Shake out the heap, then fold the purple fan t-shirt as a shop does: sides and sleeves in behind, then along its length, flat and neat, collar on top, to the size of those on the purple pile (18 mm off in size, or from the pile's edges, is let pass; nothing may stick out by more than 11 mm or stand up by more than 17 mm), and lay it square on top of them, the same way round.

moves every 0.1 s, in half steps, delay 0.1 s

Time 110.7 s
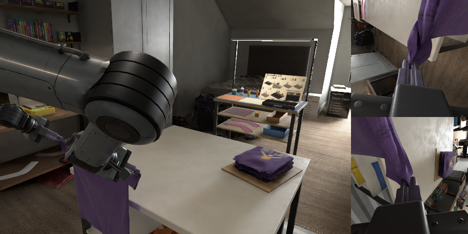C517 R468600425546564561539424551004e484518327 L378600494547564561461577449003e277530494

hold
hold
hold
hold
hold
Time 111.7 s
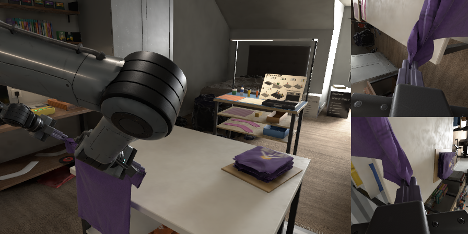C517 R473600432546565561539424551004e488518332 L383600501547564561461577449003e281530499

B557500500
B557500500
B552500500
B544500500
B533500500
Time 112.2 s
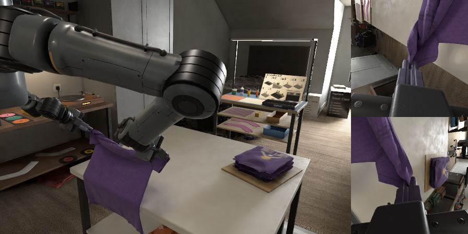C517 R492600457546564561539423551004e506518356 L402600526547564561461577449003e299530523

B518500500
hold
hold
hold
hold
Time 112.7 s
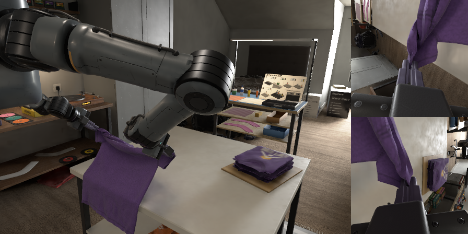C517 R495600461546565561539424551004e511518363 L405600530547564561461577449003e305530530

hold
hold
hold
hold
hold
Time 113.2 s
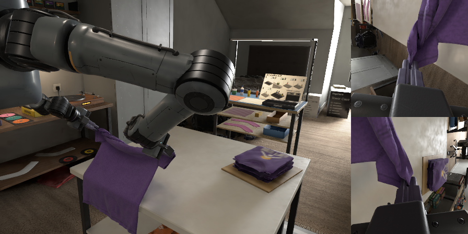C517 R495600461546564561539424551004e511518363 L405600530547564561461577449003e305530530

R500500500
hold
hold
hold
hold
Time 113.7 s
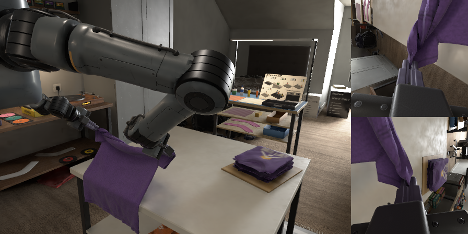C517 R495600461546564561539424551004e511518363 L405600530547564561461577449003e305530530

hold
hold
hold
hold
hold
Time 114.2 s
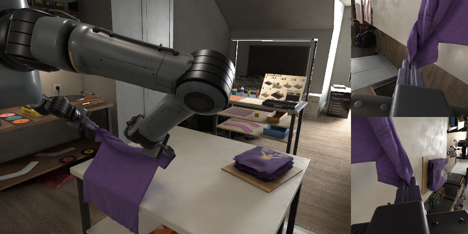C517 R495600461546564561539424551004e511518363 L405600530547564561461577449003e305530530

hold
hold
hold
hold
hold
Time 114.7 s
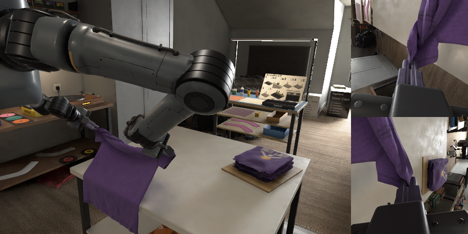C517 R495600461546564561539424551004e511518363 L405600530547564561461577449003e305530530

hold
hold
hold
hold
R503502508496500502500 L510502501496500502500
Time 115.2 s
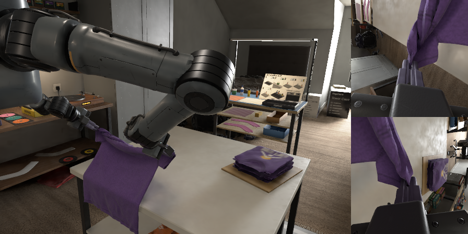C517 R495600461546564561539424551004e511518363 L405600530547564561461577449003e305530530

R508502513493500507500 L513502509493500505500
R512502513491500507500 L510502515491500507500
R511504511489500507500 L506504515489502509500
R514506513487500510500 L506508517487500512500
R516508516485500512500 L506508519485500512500
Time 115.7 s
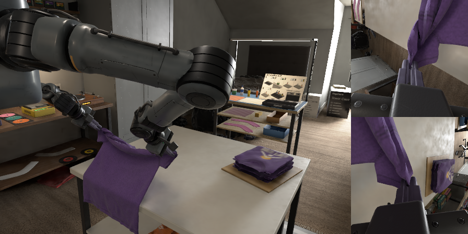C517 R498601465542571556543430557004e512516365 L408601533543571555456570443003e301536526

R518510516481500512500 L510510521483500514500
R516514518478500515500 L511516525480500516500
R520518520476500517500 L513520525478498519500
R520520520474500519500 L513520523476498521500
R518522518474500519500 L514522520474500521500e571492520
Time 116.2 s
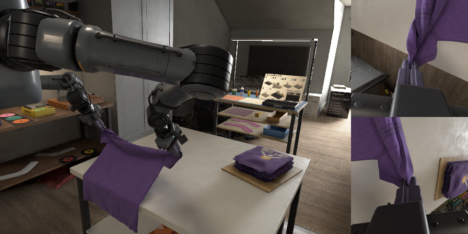C517 R503605470531586541552449568004e514515377 L411605539532585541449552432003e312545525

R514524517472500519500 L512524519472500523500e569478524
R512528517472500519500 L508528519472500523500e567474523
R514536515472500521500 L510536517474500521500e565474519
R513544511472500521500 L510542515474500521500e566476513
R509548509472500519500 L507548511472500521500e569480506
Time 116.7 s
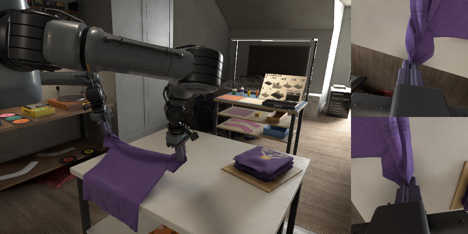C517 R507613474513598517559479578004e512516394 L414613544513598517441522422003e331541530

R505552506476500517500 L505552507476500517500e563486501
R502554500483500514500 L500554504483500514500e552490498
R500556496489500507500 L496554498489500509500e538494496
R498556496494500503500 L498556496e522500496
R496554498 L496554498e511506495
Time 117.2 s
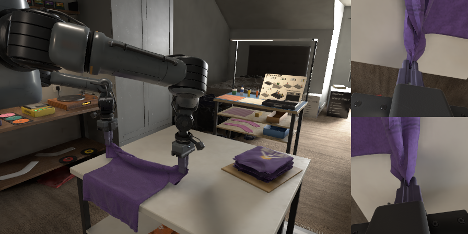C517 R508628475500600500561500580004e506522410 L415628545500600500440500420003e347537530

R497552494 L496552496
R495546493 L495548493
R495544491 L495544491
R495532494 L493532493
R498514498
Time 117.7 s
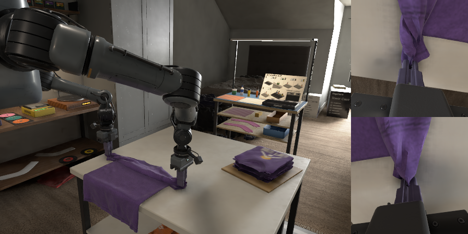C517 R506641473500600500561500580004e503530413 L414641544500600500440500420003e349541528

R500502500
hold
L500502498
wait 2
R500500498 L498502498
R500502496
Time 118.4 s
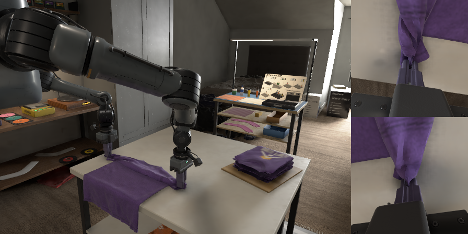C517 R506642473500600500561500580004e503531413 L413642544500600500440500420003e349542527

L500502498
L500502498
hold
hold
hold
B508500500
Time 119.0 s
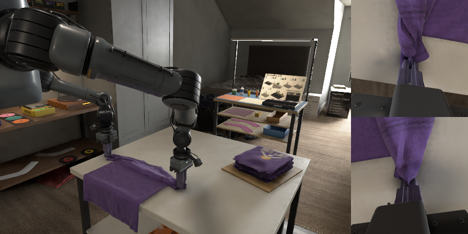C517 R506642473500600500561500580004e503531412 L413642543500600500440500420003e349542527

B522500500
B537500500
B548500500
B552500500
B548500500
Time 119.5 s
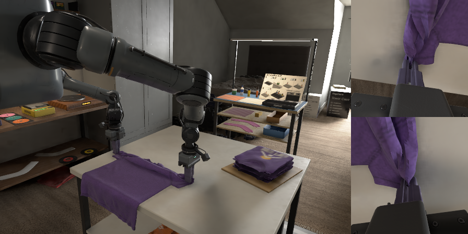C517 R517642487500600500561500580004e511531424 L424642557500600500440500420003e357542539

R498500498 B538500500
B523500500
hold
hold
hold
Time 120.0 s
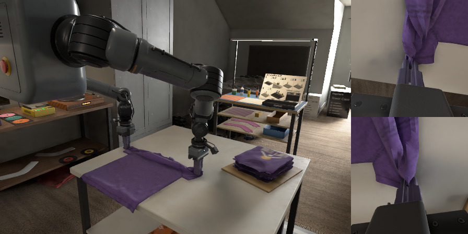C517 R525642499500600500561500580004e522531438 L433642569500600500440500420003e368542553

hold
hold
hold
hold
hold
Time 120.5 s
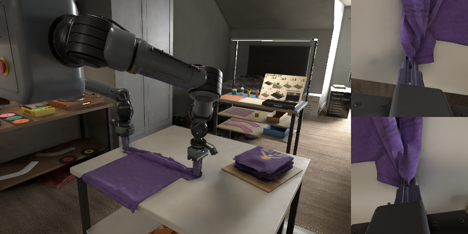C517 R525642498500600500561500580004e522531437 L432643568500600500440500420003e368542552

hold
hold
R500500500500500500526 L500500500500500500527
L500500500
hold
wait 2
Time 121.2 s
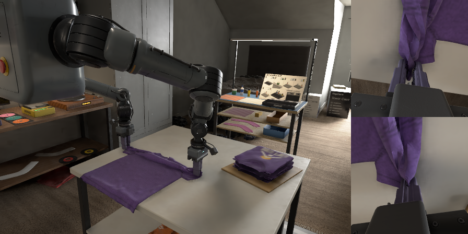C517 R525642498500600500561500580011e522531437 L432642568500600500440500420024e368542552

hold
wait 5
L500498502
hold
hold
hold
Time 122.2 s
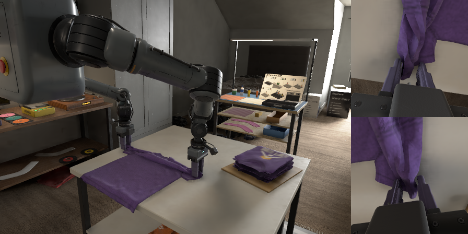C517 R525642498500600500561500580030e522531437 L432642569500600500440500420030e368542552

R500470500500500500515 L500470500500500500515
R498438502500500500530 L504438498500500500530
R495420513 L514420498e496460521
R486420520 L523418493e513442525
R472432537 L543430485e538438518
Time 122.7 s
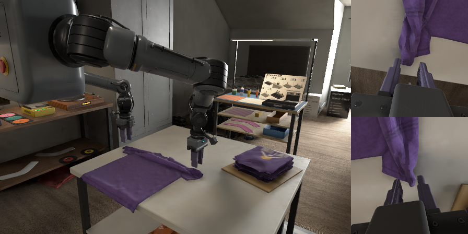C517 R524629499500600500561499580031e525525435 L434629568500600501440501420040e366537555

R462448553 L562448475e565438507
R456464559 L567466472e572450496
R462478553 L560478477e565476487
R473492531 L537490486e537496488
R491498509
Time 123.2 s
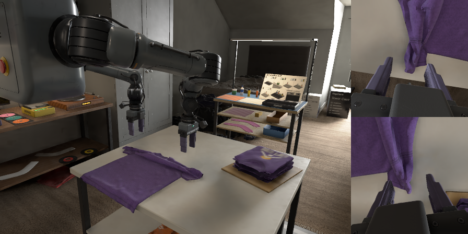C517 R514618513500600500561500580060e521520445 L450618562500600500440500420060e380523556

L500500498
hold
hold
R500500498 L498500498
R498500496 L496500496 B502500500
R495500493 L495502494 B504500500
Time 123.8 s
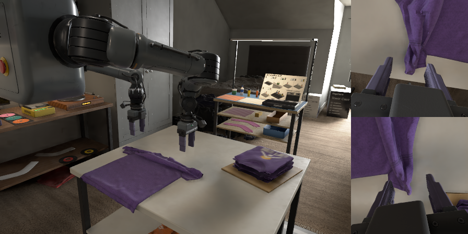C517 R514618513500600500561500580060e521520446 L450617562500600500440500420060e382524556

R493500491 L495500493 B506500500
R491500489 L493500489 B507500500
R488500487 L488500485 B509500500
R488500485 L486500483 B510500500
R488500483 L488500483 B511500500
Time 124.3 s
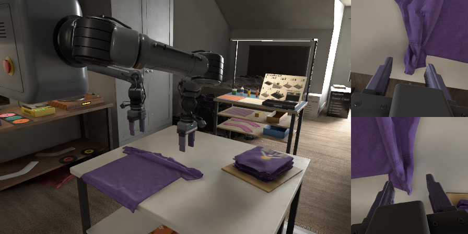C517 R513618513500600500561500580060e524520447 L450618561500600500440500420060e381524559

R486500480 L486500480 B512500500
R483502478 L483500478 B514500500
R481500478 L483500478 B515500500
R483500476 L483500478 B515500500
R481500474 L481500476 B515500500
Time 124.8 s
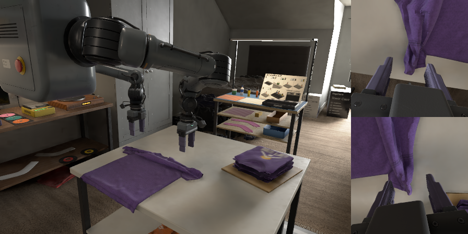C517 R513618513500600500561500580060e530521448 L450618561500600500440500420060e381525566

R479500474 L479500474 B516500500
R481500476 L479500474 B516500500
R481500476e506496485 L481500476 B516500500
R481500472 L481500474 B516500500
R481500474 L481500474 B516500500
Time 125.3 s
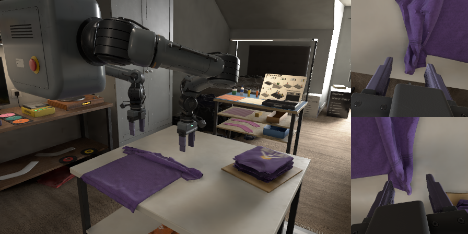C517 R513618513500600500561500580060e538521450 L450617561500600500440500420060e382526574

R481500476 L481500476 B515500500
R481500478 L483500478 B515500500
R483502476 L483502478 B514500500
R486500480 L484500480 B513500500
R486500480 L484500482 B512500500
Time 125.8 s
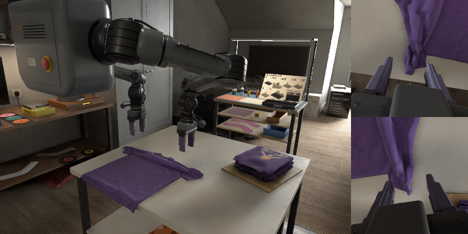C517 R513618513500600500561500580060e544522452 L450618562500600500440500420060e383528581

R486500483 L486500483 B511500500
R488500485 L490500485 B509500500
R490500487 L490500487 B508500500
R493502489 L490500487 B506500500
R495500493 L493500493 B505500500
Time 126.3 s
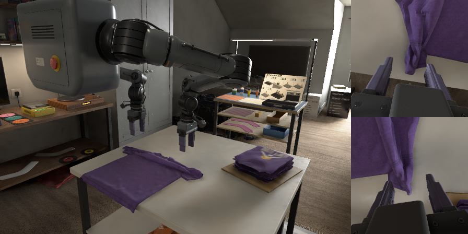C517 R513618513500600500561500580060e548523454 L450617562500600500440500420060e384528585

R495500494 L498500496 B503500500
L500500496
hold
L498502498
hold
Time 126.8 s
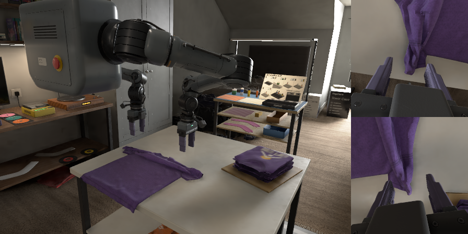C517 R513618513500600500561500580060e549523455 L450617561500600500440500420060e385529587

hold
hold
R488508515500508500485e495496523 L519506494500490500485e524494497
R477516531500518500500e487496544 L539514489500480500500e546490495
R475520541500522500500e482506550 L547520491500476500500e557486491
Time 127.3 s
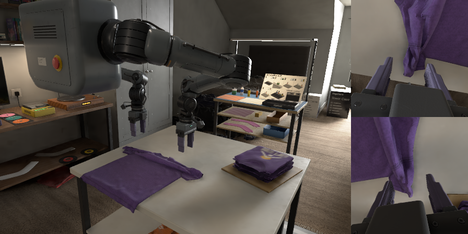C517 R511619515500600500564500577060e548522457 L452619560500600500444500417060e387528586

R473528541500524500500 L547526489500472500500e559484489
R472536537500528500500 L543534489500470500500e556494483
R476540533500530500500 L539540489500470500500e542510481
R483546524500530500500 L529544493500468498500
R488548517502528500500 L519550494500470498500
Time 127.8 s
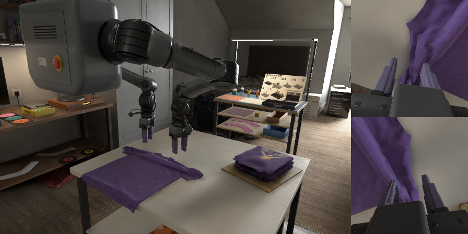C517 R505628525500600499582500558045e542528469 L464628558500600500469500405045e402527582

R493552509502520500500 L510554497500478500500
R498554504500510500500 L506556499500486500500
R500552500500504500500 L502554500500492500500
R498544500 L500548500
R500526498 L500528500
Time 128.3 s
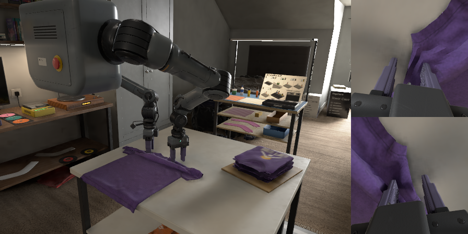C517 R504643527500600500589500546045e536537472 L466643557500600500484500401045e405536577

R502508500
hold
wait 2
R500502500500500500489 L498502500502500500489
hold
hold
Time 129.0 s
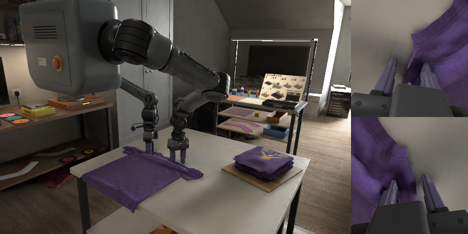C517 R504645527500600500589500547045e535538472 L467644557500600500484500401045e406538576

R500502498
hold
hold
R500502498500500498490 L498504500500500500488
hold
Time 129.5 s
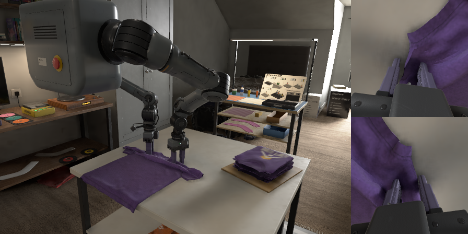C517 R504645527499600500589501547034e535538472 L467644557500600500484500401034e406538576

R500502500500500500497 L498502502
hold
hold
R502502498500500500490 L498502500502500500490
hold
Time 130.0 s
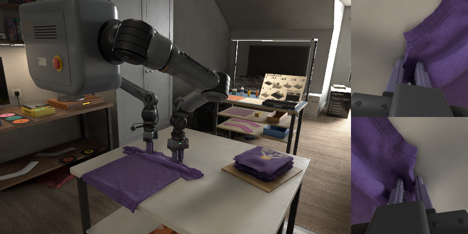C517 R503645527500600500589501546021e535538472 L467644557500600499484499401023e406538576

L500504500500500500497
R500502498
hold
R500502498500500498494 L498502500502500500495
R500502498500500498494 L498502500502500500495
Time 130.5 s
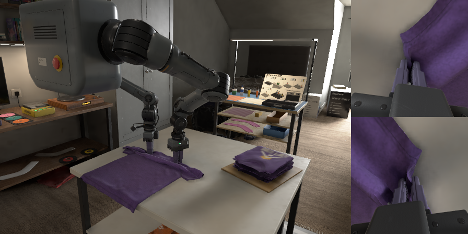C517 R504645527499600500589501546011e535538472 L467644557500600499484499401010e406538576

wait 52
L498504500
hold
hold
R502488500 L498490500
R502476500 L498476502
R504466504 L503466506
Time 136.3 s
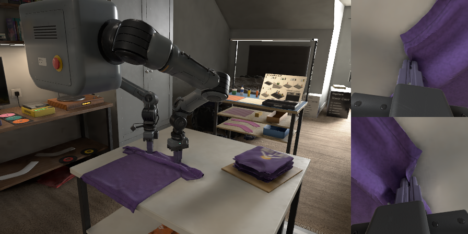C517 R504644527500600500589500546004e536538472 L467644557500600500484500401002e406538576

R507462505 L505464507
R509462507 L505462509
R509462509 L507460511
R514462515 L510460517
R516466518 L513466523
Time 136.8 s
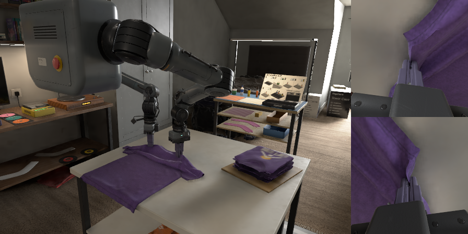C517 R505634529500600500589500546004e538533471 L468634559500600500484500401002e405533579

R521486524 L517488526
R523508528 L520508530
R521524526 L517524526
R519530522 L517530522
R514534517 L514532519
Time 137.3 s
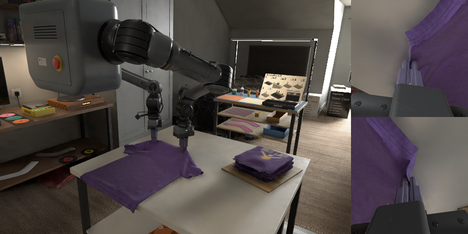C517 R511632535500600500589500546004e537531475 L472632567500600500484500401002e407531578

R510534513 L512532515
R507532509 L507534509
R505528507 L505530506
R502516504 L502516504
L500504502
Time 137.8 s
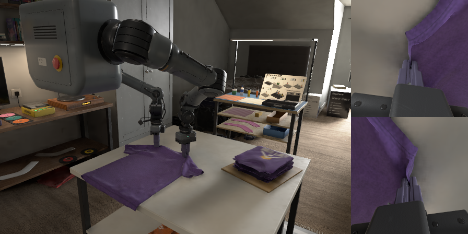C517 R514641539500600499589500546004e533536478 L475641570500600500484500401002e411535574

hold
R502500500
hold
hold
hold
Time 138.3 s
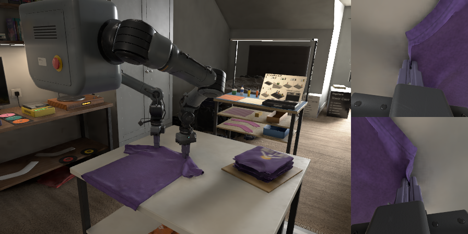C517 R514641539500600500589500546004e533536478 L475641570500600500484500401002e411535574

R502500500
hold
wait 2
R500508500 L500510500
R500516500500500500526 L500516500500500500528
L500512498
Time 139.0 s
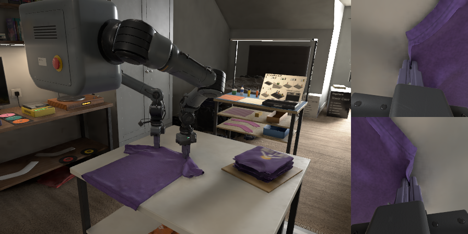C517 R514642539500600500589500546004e533536478 L475643570500600500484500401002e412536574

hold
hold
hold
R500502500
hold
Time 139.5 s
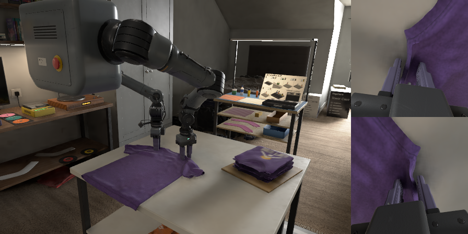C517 R514643539500600500589500546030e532537478 L475643570500600500484500401030e412537573

hold
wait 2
R500472500500500500510 L498474502500500500510
R502446498500500500530 L498448502500500500530
R506436499502502500500 L498436504500498498500
R504438498502508502500 L494440503500494498500
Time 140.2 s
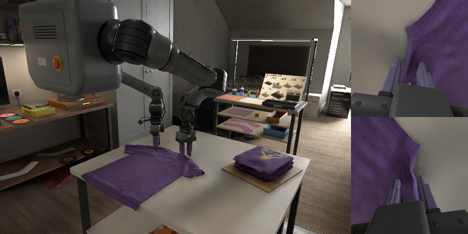C517 R514638539500600500589500546030e534534477 L475638570500600500484500401030e410534575

R497448492504516502500 L488448499500486496500
R495458491506522501500 L483456496499478494500e463480524
R488464483508528503500 L475462491501474492500
R485466478508530501500e522488465 L466464488501472492500
R481468472506530501500 L460468482499472492500
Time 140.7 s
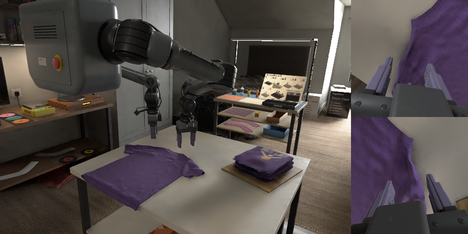C517 R513624536500600506595499531060e541530469 L471624570505600501500501400060e400528582

R479470472508530503500 L456470481501472492500
R481474472508530503500 L454472483501470490500
R480476470508532503500 L456474483501470490500
R483476476508532501500 L461476490501470492500
R488476479508530501500 L469478493501470492500
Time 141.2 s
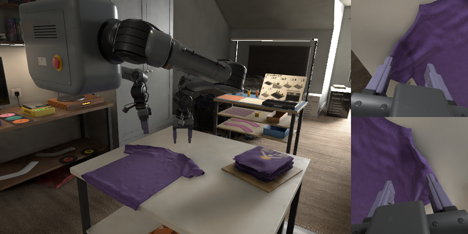C517 R508616529500599514600499501060e546529459 L459615565514599505528501404060e384528587

R492478483508530499500e511486487 L476478499501470494500e475482509
R494480487506532499500e510472501 L476480501502470496500e489470509
R499480490504532500500e507468507 L480482502504470496500e493474509
R499482488504530498500e505472509 L480484502504472496500e495478507
R498486486504528498500e503480508 L482486500502472498500e499476506
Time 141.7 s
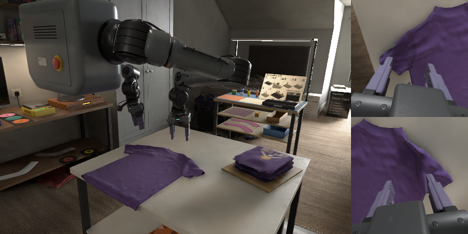C517 R506609524506598519596500471060e548524457 L452609565517598512554500416060e377523589

R499488490504528500500e503480508 L484486502502474498500e500480504
R503488494504526498500e501476512 L486488504502476498500e500488504
R501490492504524498500e500482514 L488490503502476498500e502486504
R501492494504522500500e499480512 L491492505502478498500e508478503
R504492496502520500500e500476514 L493494505504480498500e510482503
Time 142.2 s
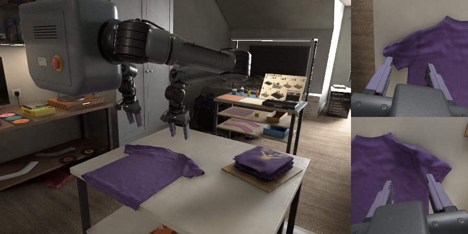C517 R506606521513597521585500448060e549518460 L447606565516597518574500432060e377518590

R502494498502512500500e499482510 L496496502502488498500
R500498498500504500500
hold
hold
hold
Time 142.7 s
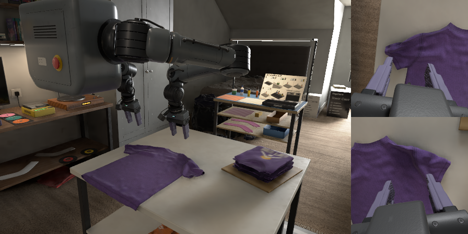C517 R506605521515597521580500440060e549514462 L446605566516597520580500439060e378516591

B499498503
B498494509
B497490517
B496485524
B495481530
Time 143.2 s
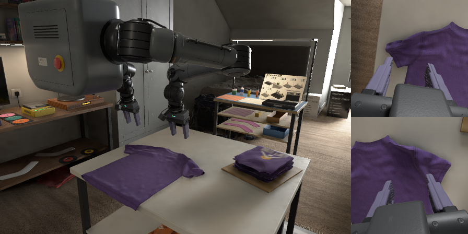C517 R506605521515597521582500443060e550514463 L444605564515597521582500442060e376516588

B495478536
B494474542
R500500502 B493470547
B492467553
B491464558
